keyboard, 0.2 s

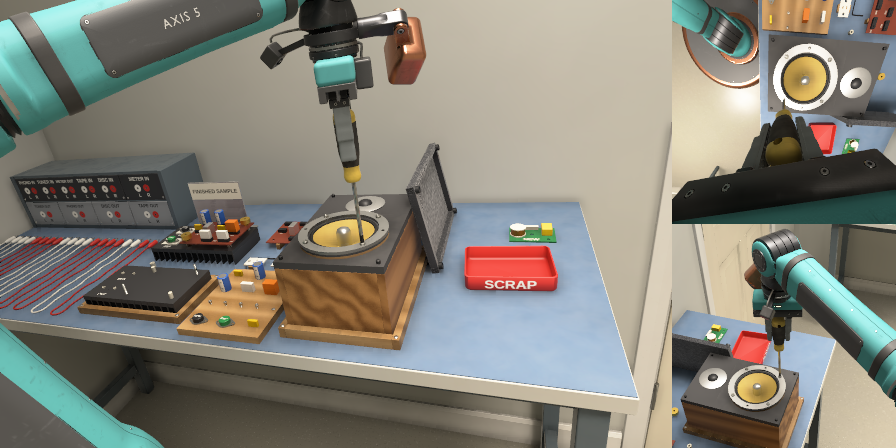R -9 170 616, 0 100 0, 4 0 100, 32. Camera 476, -6 42 91, 99 15 0

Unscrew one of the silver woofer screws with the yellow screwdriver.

> q7 x10
